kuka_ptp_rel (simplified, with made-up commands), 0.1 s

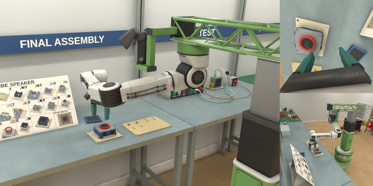R joints -77 79 90 91 -79 -90 54, 761 240 89, 0 0 -100, 93 37 0, 82. Torso joints 375. Base. Camera -604 937 732, 78 -55 -31, -57 -82 3

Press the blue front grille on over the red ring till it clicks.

PTP_REL {A1 2.80, A2 -0.21, A3 -0.52, A4 -3.48, A5 0.38, A6 0.31, A7 -5.54}
GRIP(94.0)
